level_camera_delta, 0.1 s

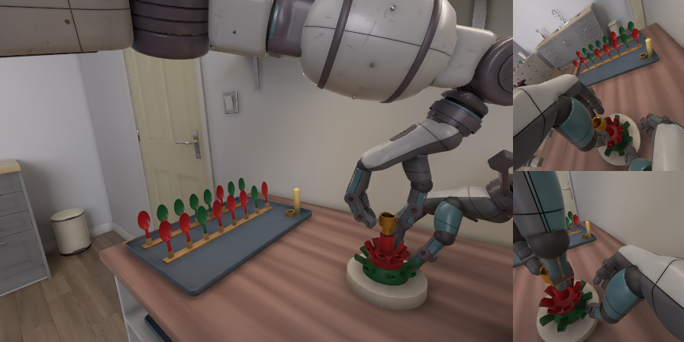R 275 281 440, -57 82 -6, -9 1 100, 40, tips 22 28 153, 34 88 154, 9 89 154. L 217 190 406, 0 100 1, 93 0 -37, 36, tips 22 -30 153, 34 -86 155, 9 -86 154. Base. Camera 323, -2 23 97, 100 7 0

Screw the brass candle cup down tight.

R499510499501500500504t491497500i500500500m500500500 L501503500500500500501t500500500i500500500m500499500 B500500500
